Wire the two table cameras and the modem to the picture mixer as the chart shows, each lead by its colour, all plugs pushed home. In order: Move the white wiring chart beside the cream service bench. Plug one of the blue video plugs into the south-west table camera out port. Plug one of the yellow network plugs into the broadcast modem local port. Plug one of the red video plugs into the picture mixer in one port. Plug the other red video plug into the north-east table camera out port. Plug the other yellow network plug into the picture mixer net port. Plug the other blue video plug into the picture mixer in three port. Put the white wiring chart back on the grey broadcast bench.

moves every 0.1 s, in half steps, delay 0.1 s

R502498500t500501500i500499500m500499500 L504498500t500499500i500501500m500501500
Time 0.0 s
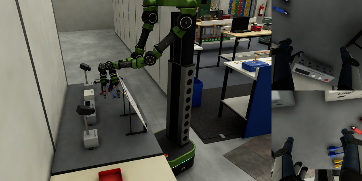C524 R423700677497600494477505597126t500425646i512574647m488574647e500633732 L449688655493600501558505419126t500575645i512426647m488426647e527615660

R502494508502494504500t500509500i500491500m500491500 L494492496502492506500t500491500i500509500m500509500
R501488520505484510500t500512500i500488500m500488500 L478482491503480514500t500488500i500512500m500512500
R498484532509474514500t500511499i500489499m500489499 L463474484505468522500t500489500i500511500m500511500
R498482538511468517500t500510499i500490499m500490499 L455468482505462526500t500489500i500511500m500511500
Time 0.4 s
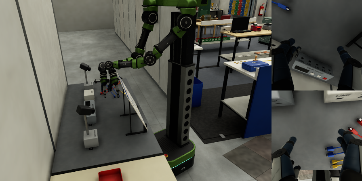C524 R422698680493600496470502595108t500437646i512562647m488562647e501634732 L446686654487599501565510424108t500564646i512438647m488438647e527614659

R496482540511468517500t500511500i500489500m500489500 L453468480507458526500t500489500i500511500m500511500
R498484542513468517500t500512500i500488500m500488500 L455468480509458526500t500489500i500511500m500511500
R496486542513468517500t500512500i500488500m500488500 L455468480509458526500t500489500i500511500m500511500
R496486542515466517500t500512500i500488500m500488500 L455466480509458528500t500489500i500511500m500511500
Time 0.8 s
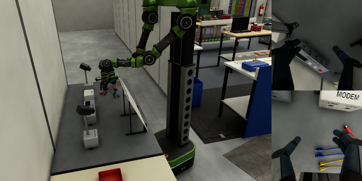C524 R421696687483599500453492588080t500451645i512548647m488548647e503635734 L437681651472596500578523442082t500550646i512451647m488451647e525613656

R496486542515466515500t500512500i500488500m500488500 L457466480509458528500t500489500i500511500m500511500
R498486542515468515500t500512500i500488500m500488500 L457466480511458527500t500489500i500511500m500511500
R498488542517468515500t500504500i500498500m500498500 L459466478511458527500t500489500i500511500m500511500
R498488542517468515500t500510498i500492499m500492499 L461464476511458527500t500491498i500507499m500507499
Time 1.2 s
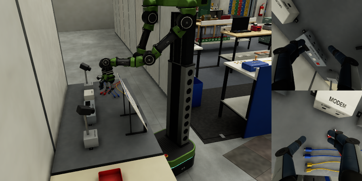C524 R420694694474596505439480577055t500464646i512536647m488536647e505635735 L429676648458590496585538464055t500537646i512464647m488464647e524612654

R496488542517468513500t500504500i500496500m500496500 L465466476511458525500t500497500i500503500m500503500
R496486542517468513500t500504500i500495500m500495500 L467466476511458525500t500491498i500507499m500507499
R498488542519468513500t500508499i500494499m500494499 L469466474509458524500t500482495i500514497m500514497
R498488542519470513500t500519495i500486497m500486497 L473466473509458524500t500496499i500504499m500504499
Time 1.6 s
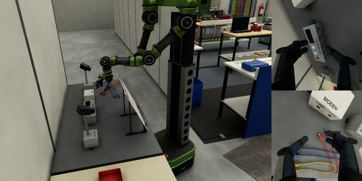C524 R418692701465593508428468562043t500470645i512530646m488530646e507636736 L422670644447584490585552487034t500525644i512473646m488473646e524612652

R498488542521470513500t500504500i500496500m500496500 L477466473509456522500t500507502i500496501m500496501
R498486542521470513500t500493502i500504501m500504501 L481464473509456522500
R498486544521470513500i500507502m500507502 L483464473509456522500
R498486544521470513500t500493501 L487464471509456522500
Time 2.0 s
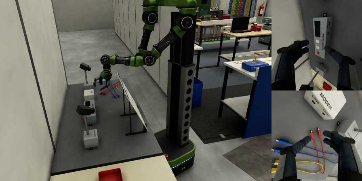C524 R417690708457589512422456544039t500472645i512528646m488528646e510637738 L418665639440578479577562510044t500531645i512470646m488470646e525613651

R498486544521470513500 L493464472509456522500t500501500
R498484544521470513500 L498464470507456522500
R500484546521470513500 L504466468509456520500
R500484546521470513500 L508466468509456520500
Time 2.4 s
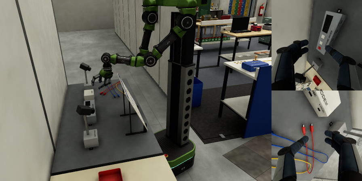C524 R416688716448584513419446524044t500469645i512529647m488529647e514638739 L417659634438571467564570531045t500532645i512470647m488470647e527614650

R500484544523470513500 L512464467509456520500
R500482544523470511500 L516464467509456522500
R500482546523470511500 L520464465511456523500
R500482548523470511500 L522466463513456521500
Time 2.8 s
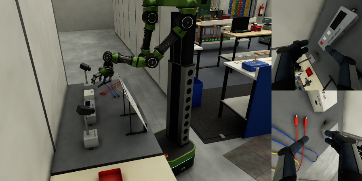C524 R415685723440579514421439503044t500469645i512529647m488529647e518639741 L419653628440566455545575549045t500532645i512470647m488470647e530617649

R501482550523470511500 L524464461513456521500
R501480550523470511500 L526466459513456521500
R501480550524472509500 L528466459511456521500
R501478552526472509500 L530466459511456521500
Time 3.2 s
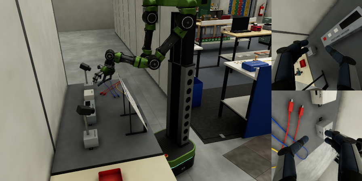C524 R415682732433573512426435482044t500469645i512529647m488529647e523639743 L423648621445563445522574563045t500532645i512470647m488470647e534620648

R501478554526472507500 L530466459511456519500
R501478556526470507500 L530466458513454519500
R503478558524470507500 L530468456513454519500
R503478558524470507500 L530470456511454519500
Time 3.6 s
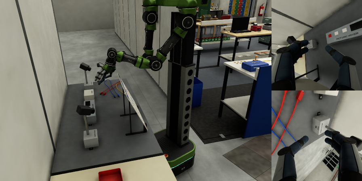C524 R414679741428569510434436461044t500469645i512529647m488529647e527640744 L427643614454562436496570571045t500532645i512470647m488470647e536622646

R503476560524470507500 L530470458509454518500
R503476562524470505500 L530470458509454518500
R503476564524470505500 L532472458509454518500
R505478564524470505500 L532472458509454518500
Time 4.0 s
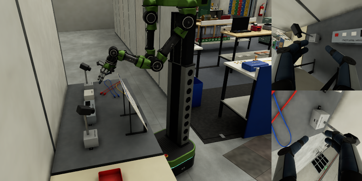C524 R414675751425565506444441442044t500469645i512529647m488529647e532640745 L432638607465561429471565570045t500532645i512470647m488470647e537623645

R505478564524470505500 L534476460507454518500
R507476564524468505500 L534476460507454518500
R507478564524468505500 L536478460507454518500
R509478563524470507500 L538478460507454516500
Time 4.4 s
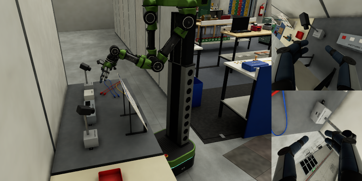C524 R414672762422563500458448425044t500469645i512529647m488529647e536640745 L438634601478562424447557562045t500532645i512470647m488470647e538623644

R509478561524470507500 L540478462507454516500
R513478559526470507500 L542480464505452516500
R513480555526472505500 L544480466505452514500
R515480551526472505500 L546482466505452514500
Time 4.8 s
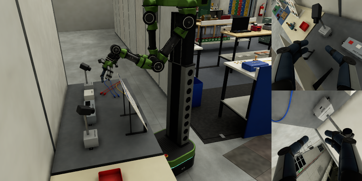C524 R415669771421560494474458413044t500469645i512529647m488529647e540639744 L444631595493563423427550547045t500532645i512470647m488470647e539623643

R518480547526472505500 L546482468505452514500
R520480543528472505500 L548484468505452514500
R522482539528474505500 L550484471503452512500
R524482535528474505500 L552484471503452512500
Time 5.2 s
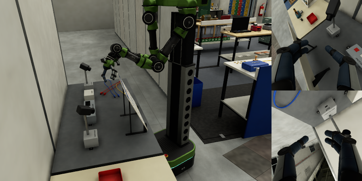C524 R418666779420560490490471405044t500469645i512529647m488529647e543639742 L452628589509566425413542526045t500532645i512470647m488470647e538623642

R526482531528474505500 L553486473501450510500
R529484530530474508500 L553486475499450510500
R529486526530474508500 L555486475498450508500
R531490524528474507500 L555488475498450506500
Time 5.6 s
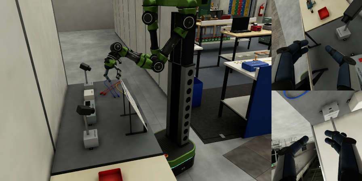C524 R422664783420559487506487401044t500469645i512529647m488529647e546638739 L461626585526567430407537501045t500532645i512470647m488470647e538623640

R527492519524478507500 L549488479496456506500
R523496515520482507500 L539492484496466504500
R515498511514490505500 L524494491498478502500
R510498507 L514496495
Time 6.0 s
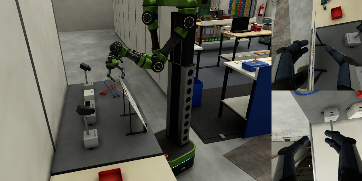C524 R425663786420558485517499402044t500469645i512529647m488529647e549638736 L468625582538567436408534481045t500532645i512470647m488470647e537622639

hold
hold
L504498500
hold
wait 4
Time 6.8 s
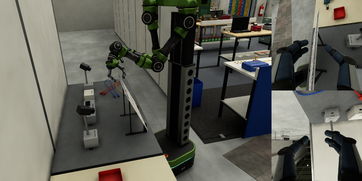C524 R426663787419557486518500402044t500469645i512529647m488529647e549638735 L468625582540567437409534479045t500532645i512470647m488470647e537622639

R504498498500498500500 L506498500
hold
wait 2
R504498500
hold
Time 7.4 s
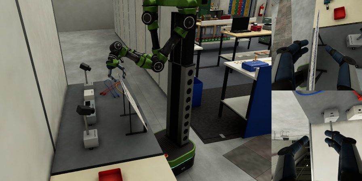C524 R426663786420557485519500402044t500469645i512529647m488529647e549638735 L469625582540567437409534479045t500532645i512470647m488470647e537622639

hold
L508504504500502500500
L517510511500504500500
L523522515500506500500
L527532515
L525540511
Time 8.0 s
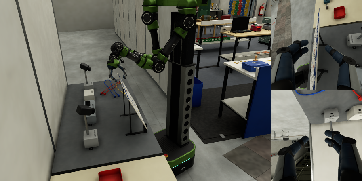C524 R426663786420557485519500402044t500469645i512529647m488529647e549638735 L471627584538567436408534481045t500532645i512470647m488470647e541625641

L526544507
L524546505
L524548503
L520538503
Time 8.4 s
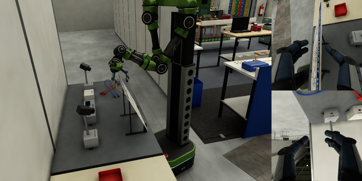C524 R426663786420557485519500402044t500469645i512529647m488529647e549638735 L474634585538567436408534481045t500532645i512470647m488470647e547628642

hold
L508508500
hold
hold
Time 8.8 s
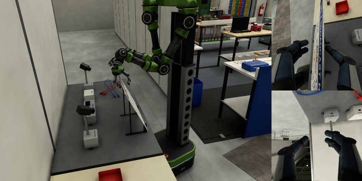C524 R426663786420557485519500402044t500469645i512529647m488529647e549638735 L476638586538567436408534481045t500532645i512470647m488470647e549629642

hold
Lt500495500i500505500m500505500
hold
Lt500495500i500505500m500505500
Lt500495500i500505500m500505500
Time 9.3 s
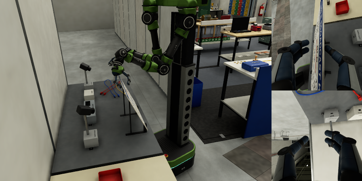C524 R426663786420557485519500402044t500469645i512529647m488529647e549638735 L476638586538567436408534481037t500528645i512473647m488473647e549629642

Lt500495500i500505500m500505500
Lt500495500i500505500m500505500
Lt500495500i500505500m500505500
Lt500495500i500505500m500505500
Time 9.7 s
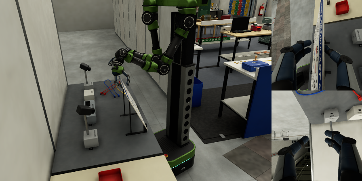C524 R426663786420557485519500402044t500469645i512529647m488529647e549638735 L476638586538567436408534481026t500522645i512479647m488479647e549629642

Lt500501500i500505500m500505500
Lt500501500i500505500m500505500
Li500505500m500505500
Li500505500m500505500
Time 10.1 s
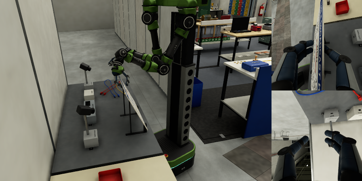C524 R426663786420557485519500402044t500469645i512529647m488529647e549638735 L476638586538567436408534481020t500522646i512485647m488485647e549629642

Li500505500m500505500
Li500505500m500505500
Li500505500m500505500
Li500505500m500505500
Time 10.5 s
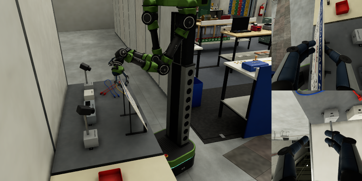C524 R426663786420557485519500402044t500469645i512529647m488529647e549638735 L476638586538567436408534481014t500522646i512491647m488491647e549629642

Lt500498500i500501500m500501500
Lt500490497i500506497m500506497
Lt500479491i500513493m500513493
Lt500471484i500521488m500521488
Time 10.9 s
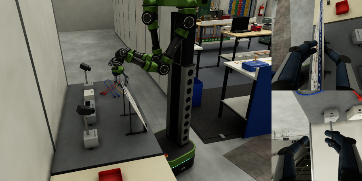C524 R426663786420557485519500402044t500469645i512529647m488529647e549638735 L476638586538567436408534481003t500516644i512496645m488496645e549629642

Lt500475485i500518489m500519488
Lt500475486i500519489m500521488
L508496502498500504500
L532488508497500512500m500520489
L560480511495500520500
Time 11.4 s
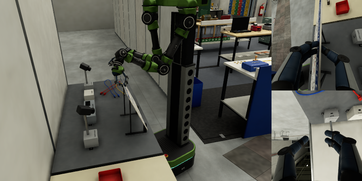C524 R426663786420558485519500402044t500469645i512529647m488529647e549638735 L477638586538567436408534481000t500513642i512498644m488497644e551630643

L579474514495500526500
L589472517495500528500
L591474517494500530500
L591478517494500530500
